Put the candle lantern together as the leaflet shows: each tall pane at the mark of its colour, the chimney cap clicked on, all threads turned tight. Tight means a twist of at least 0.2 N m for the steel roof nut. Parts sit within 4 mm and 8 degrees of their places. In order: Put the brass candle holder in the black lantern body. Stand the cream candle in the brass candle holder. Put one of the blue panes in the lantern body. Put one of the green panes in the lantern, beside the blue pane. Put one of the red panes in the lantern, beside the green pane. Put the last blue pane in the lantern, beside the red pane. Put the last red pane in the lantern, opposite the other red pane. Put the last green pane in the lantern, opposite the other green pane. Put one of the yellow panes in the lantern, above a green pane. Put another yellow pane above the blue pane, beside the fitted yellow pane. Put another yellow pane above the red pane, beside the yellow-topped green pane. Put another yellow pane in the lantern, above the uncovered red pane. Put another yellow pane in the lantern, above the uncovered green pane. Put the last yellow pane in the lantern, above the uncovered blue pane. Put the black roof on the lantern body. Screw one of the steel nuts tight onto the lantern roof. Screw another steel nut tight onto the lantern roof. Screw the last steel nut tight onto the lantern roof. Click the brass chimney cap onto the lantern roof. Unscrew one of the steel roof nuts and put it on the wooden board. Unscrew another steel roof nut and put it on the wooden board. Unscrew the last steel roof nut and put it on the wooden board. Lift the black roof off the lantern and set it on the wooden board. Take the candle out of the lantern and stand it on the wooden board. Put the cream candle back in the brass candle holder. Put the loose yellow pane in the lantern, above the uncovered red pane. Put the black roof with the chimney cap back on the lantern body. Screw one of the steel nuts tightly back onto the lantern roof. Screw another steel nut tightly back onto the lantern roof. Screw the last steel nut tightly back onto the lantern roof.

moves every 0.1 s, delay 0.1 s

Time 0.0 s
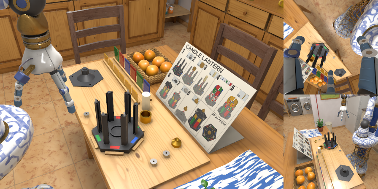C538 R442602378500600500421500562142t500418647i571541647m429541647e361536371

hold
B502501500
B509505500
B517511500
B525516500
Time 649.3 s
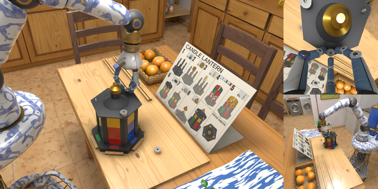C538 R490638440494599490439505579027t500478646i519511646m481511647e422549421

R500500500504446506500
R500500500504447506500
R500500500503451505500
R499499500502470502500
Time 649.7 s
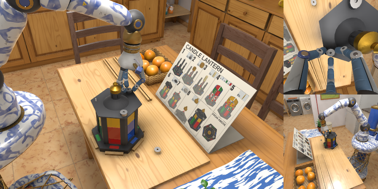C538 R490638439494599490401495510027t500478646i519511646m481511647e424550417

R500499500501490501500
hold
R500500500500500500500
hold
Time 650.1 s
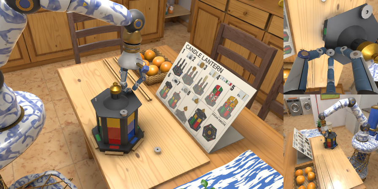C538 R491638439494599489401493492027t500478646i519511646m481511647e424550415

hold
hold
R500504501
R500507501t500502500i498499500m503498500
R500506500t500502499i497498499m504498498
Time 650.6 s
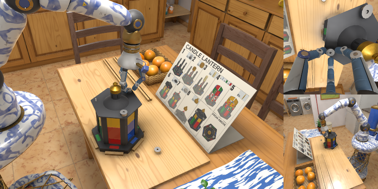C538 R490639440494599489401493492027t500478646i519511646m481511647e424550415

R500504500t500511495i485491493m516491492
Rt500503500i498499500m502499500
R500501500500504499500t500507498i491495496m509495496
R500501499499523497500t500515493i480489488m519489488
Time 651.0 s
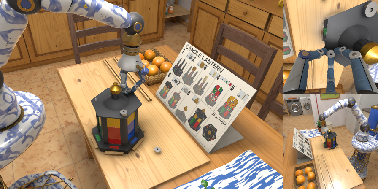C538 R490640440494599489401493492021t500481645i516509646m485509646e425550415

R500501499497544496500t500523487i470483479m529483479
R500500500496553495500t500521488i473485481m526485481e499500507
R500500499496555495500t500519490i475486483m525487484
R500500499496555495500m524488485
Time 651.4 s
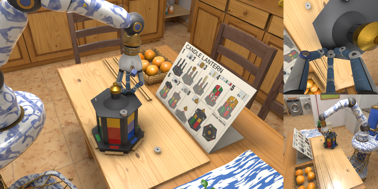C538 R490641440494599490411500546018t500482645i516509645m486507645e424550418

R499500499496555494500t500518490m524488485
R499500499496554494500i476487484
R499500499496554495500
R499500499495555495500
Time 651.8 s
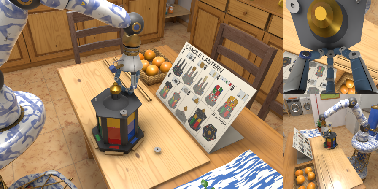C538 R491641440495599490475508596018t500482645i515508645m486507645e422549422

R499500499495555495500
R499500499496555495500
R499500499496555494500
R499500500495554494500
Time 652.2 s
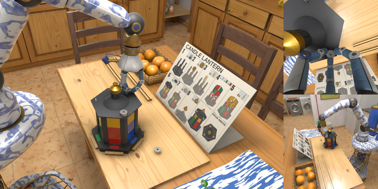C538 R491641440494599490556512582018t500482645i515509645m485507645e421549427

R499500500496554495500
R500500499496555495500t500519490i478486486m526489484
R500500499495555494500
R500500500495554494500
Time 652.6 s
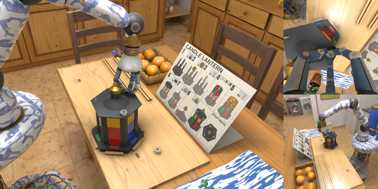C538 R490641440494599490599507513018t500482645i515509644m485507646e420549431

R500500500496554494500
R500500500496555494500
R500500500496555494500t500518490i478488487m524489484
R501500500496555495500
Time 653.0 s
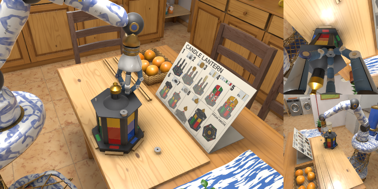C538 R490641440494599490576498435018t500482645i516508645m486508646e419550436

R501500499496555495500t500514493i482492491m517491489
R501500499495555494500t500504498i493499498m505494497e499502509
R500499499495551494500t500499500i500504500m498497500
R500499498497531496500t500498500i501505501m496495500
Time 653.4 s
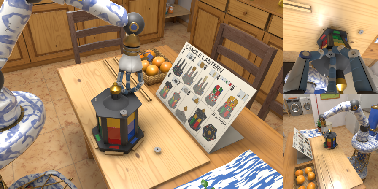C538 R490641440494599490502490401019t500482645i517501644m489514646e419551441

R500499499499511499500t500498500i501505501m495495500
R500497500i501504501m497498500
R500495500500496500500i501503500m498498499
R499494500501478501500i499502500
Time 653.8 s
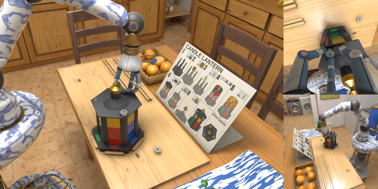C538 R490640440494599490473488404025t500478646i518506645m484511647e418551442

R499495499501459502500
R500497500502450503500
R500499501503449505500t500500501i501503502m498501501
R500500500503450507500t500501500i498501500m502498499
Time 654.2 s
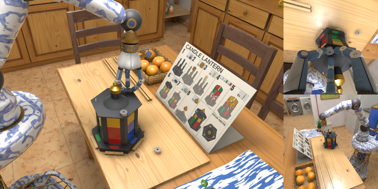C538 R490638439497599489526490404024t500479645i518508645m483510646e416549439

R500500499504450508500t500499501i501502501m498501501
R500500500504449508500
R500500500503449506500t500499501
R500500500503449505500
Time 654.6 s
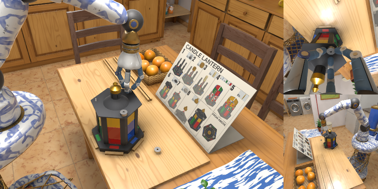C538 R490638439495599490586500450026t500478646i518510646m482510646e418549434

R500499500504449505500
R500499500506449502500
R500500499509453499500
R499500499506471498500
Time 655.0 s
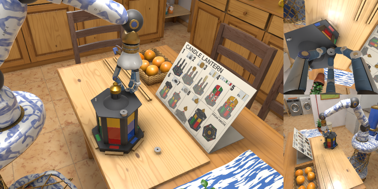C538 R490638440497600492596505526027t500478647i519511646m481511647e418548429

R500499500502490499500
hold
R500500500
hold
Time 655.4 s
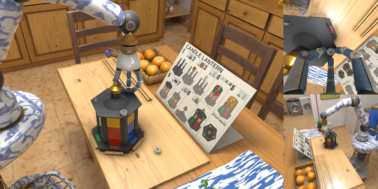C538 R490638439499600497587502550027t500478647i519511646m481511647e417546426

hold
R499504500
R499507500t500504500i498499500m502499500
R500506500t500504499i497498499m504498499
R500503500t500513495i485492493m515491493
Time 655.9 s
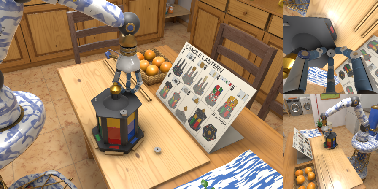C538 R490640439499600497587502550027t500479647i518511646m481511647e417546426

Rt500501500i501500500m503498500
R500501500t500507497i492495496m508495496
Rt500514494i483491491m516491491
R499500500500501500500t500516492i480489489m518489489
R500500500500506500500t500514494i483491491m516491491
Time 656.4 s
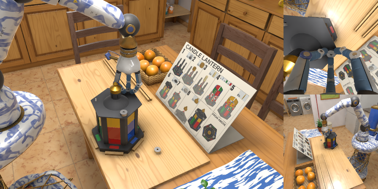C538 R490640439499600497587502550019t500483646i516509645m485509646e418547426

R500500500500512500500t500512494
R500500500500515499500i485492492m515491491
R500500500500516499500i484493492
R500500500500516500500i483494492m513489492
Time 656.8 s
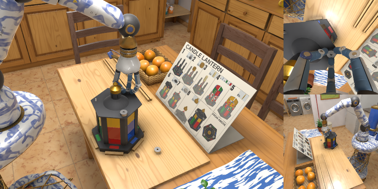C538 R490640439500600497594501533019t500483646i517507645m486510645e417547427

R500500500500516500500i482495492
R500500500500516499500t500513494i480496491m514486490
R500500500499515499500t500514493i478496490m516484489
R500500499499515500500t500515492i476497488m517482487
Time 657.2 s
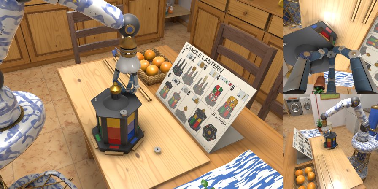C538 R490641440500600497600501509019t500484646i517504645m487512645e417547428

R500500499500515500500i476498489m515481488
R500500499500512499500i476500489
R500499499500508499500t500514493m514480488
R500499499500506500500i475501489m514479488
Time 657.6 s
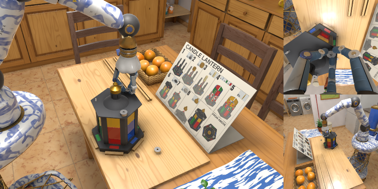C538 R490641440500600497600500491019t500484645i517504645m487513645e417547430

R500500499500505500500
R500500499500505500500i475502489m513478488
R500499499500506500500i474503489
R500500499500506500500
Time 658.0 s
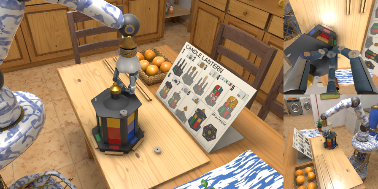C538 R490641440499600497599500483019t500484645i517504645m487512645e417547430

R500500499500506500500t501514493i474504489m512477488
R500499499499506500500
R500500500500498500500
Rt501514493i474504489m512476487
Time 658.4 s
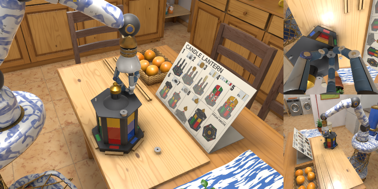C538 R490641440499600497597500477019t500484645i517505645m486512646e417547430

hold
hold
hold
Rt501509496i484500493m512487492
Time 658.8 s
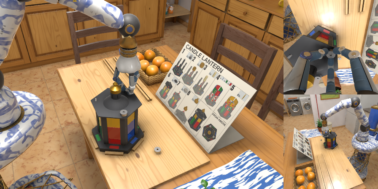C538 R490641440499600497598500480019t500484645i515506645m483510646e417547430

Rt500502499i496500499m503497499
R500499499t500499500i501500500m500501500
Rt500498500i501501500m499500500
R500500499500501500500t500498500i501502500m498500500
